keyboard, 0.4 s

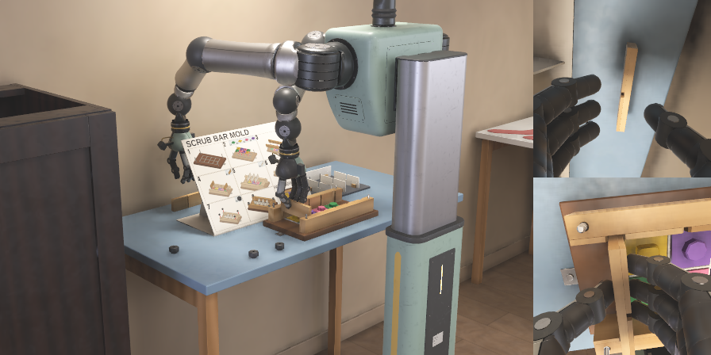R 71 715 2156, 5 100 7, 75 -9 66, 6, tips 0 -13 144, 23 10 146, 0 11 146, -23 11 146. L -273 684 2340, 1 100 -1, -73 1 68, 36, tips 0 28 145, 23 -26 147, 0 -26 147, -23 -26 147. Base. Camera 1638, 0 28 96, 100 1 0

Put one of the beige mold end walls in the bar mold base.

R> a1 f7 l1 x6 thumb 0 -1 1 ring 0 -1 -1 L> a2 f13 w2 e1 x1
